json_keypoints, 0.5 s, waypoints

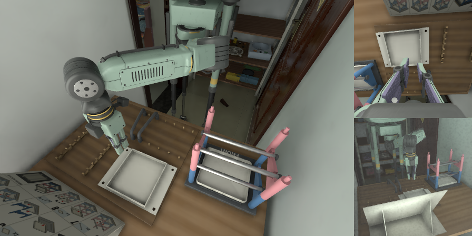R 811 -57 203, 0 1 -100, -16 -99 -1, 20. Base. Camera 1006 213 643, -62 -23 -75, -34 94 0
{"arm": {"points": [811.2, -58.2, 323.4, 814.3, -37.5, 203.5, 807.7, -77.2, 203.3]}, "base": [0.0, 0.0, 0.000]}

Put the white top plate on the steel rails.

{"arm": {"points": [818.6, -96.8, 187.5, 819.9, -76.1, 67.6, 817.2, -116.3, 67.4]}, "base": [-0.2, 0.1, 0.000]}
